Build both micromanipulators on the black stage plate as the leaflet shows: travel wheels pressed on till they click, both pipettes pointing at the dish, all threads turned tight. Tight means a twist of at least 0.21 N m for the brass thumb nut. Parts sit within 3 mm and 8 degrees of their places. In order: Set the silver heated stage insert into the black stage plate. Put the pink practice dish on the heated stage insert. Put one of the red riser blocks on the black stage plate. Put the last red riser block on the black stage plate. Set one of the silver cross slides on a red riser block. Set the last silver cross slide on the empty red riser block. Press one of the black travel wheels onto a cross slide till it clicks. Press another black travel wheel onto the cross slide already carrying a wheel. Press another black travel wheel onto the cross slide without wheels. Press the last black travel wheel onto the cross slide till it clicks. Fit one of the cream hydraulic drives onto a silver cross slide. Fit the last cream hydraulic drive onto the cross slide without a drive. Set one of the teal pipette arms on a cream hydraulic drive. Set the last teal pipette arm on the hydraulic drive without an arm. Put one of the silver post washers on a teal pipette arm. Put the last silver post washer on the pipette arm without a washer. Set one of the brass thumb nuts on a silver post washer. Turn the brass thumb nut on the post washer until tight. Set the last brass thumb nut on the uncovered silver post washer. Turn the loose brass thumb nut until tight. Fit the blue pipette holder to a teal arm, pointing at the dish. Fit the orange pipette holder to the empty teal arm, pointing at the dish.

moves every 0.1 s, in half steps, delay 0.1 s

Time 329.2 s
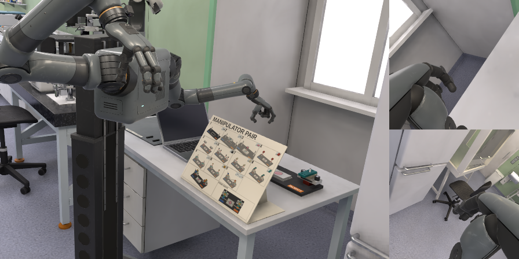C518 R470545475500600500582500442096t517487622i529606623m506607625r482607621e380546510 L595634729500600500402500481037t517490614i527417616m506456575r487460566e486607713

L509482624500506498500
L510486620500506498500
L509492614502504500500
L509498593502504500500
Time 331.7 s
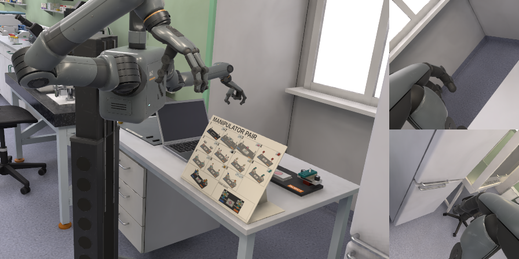C518 R502545486500600500593500463096t517487622i529606623m506607625r482607621e409546498 L557632801499600500406499465038t517491614i527417616m506456575r487460566e471593730

B500500576
B500500573
B500500567
B500500559
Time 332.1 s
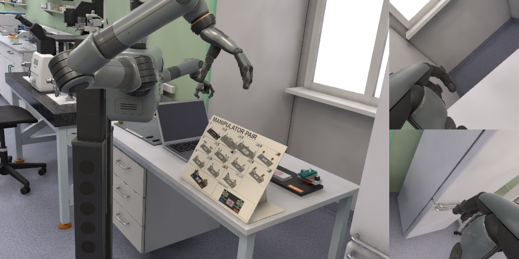C518 R531545506500600500599500487096t517487622i529606623m506607625r482607621e435546494 L507632825500600500418500443038t517491614i527417616m506456575r487460566e445593734

B500500549
L501500498 B500500538
R499500499 B500500525
L504500499 B500500511
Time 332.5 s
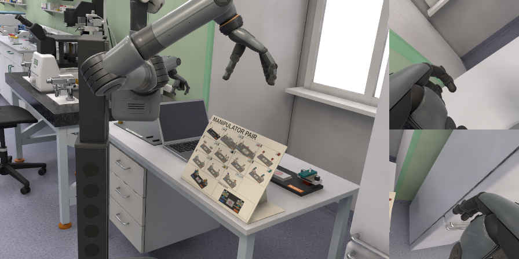C518 R542545517500600500600500498096t517487622i529606623m506607625r482607621e449546495 L482632831500600500425500434038t517491614i527417616m506456575r487460566e430593734

R499500496 L504498499
R499500496
L501498499
hold
